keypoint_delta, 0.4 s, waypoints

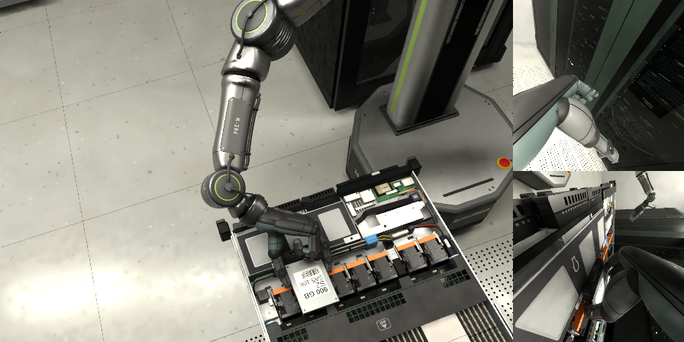R 53 970 344, 25 62 -74, 95 0 32, 47, tips 18 11 148, 18 100 149, 7 52 77, -12 49 69, -25 48 62. L 1068 859 508, -17 60 -79, -98 -14 11, 114, tips 18 13 147, 25 -124 148, 5 -124 149, -15 -125 145, -33 -123 122. Camera 1741, -4 86 52, 100 5 0

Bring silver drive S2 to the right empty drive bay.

R483458526513498504485498493t503542491i504461492m500501499r500501499l500501499 L500500500500500500500500500
